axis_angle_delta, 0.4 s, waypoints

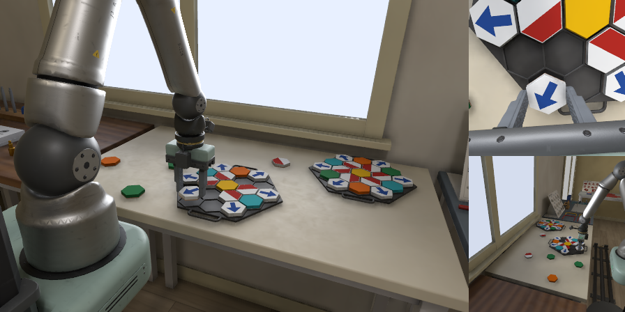R 359 -48 884, 0 0 -100, 0 -100 0, 53. Base. Camera -302 -412 1295, 86 33 -39, 37 -93 3

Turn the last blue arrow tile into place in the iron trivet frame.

position: 0.0 0.0 -1.7; rotation: -0.43 0.00 0.90 0.3; gripper: 6.8
base: 0.0 0.0 0.0
